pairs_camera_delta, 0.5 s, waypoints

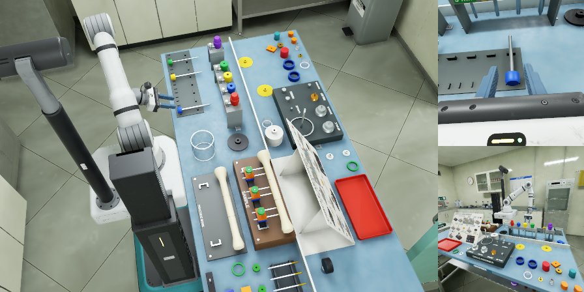R -216 -201 1833, 89 10 45, 20 80 -57, 42. Base. Camera 1466, -5 -56 -82

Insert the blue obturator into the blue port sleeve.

position x=-1 y=+7 z=+10 rotation rx=+0.1 ry=+0.0 rz=+0.0 | base forward=+0 left=+0 turn_left=+0.0
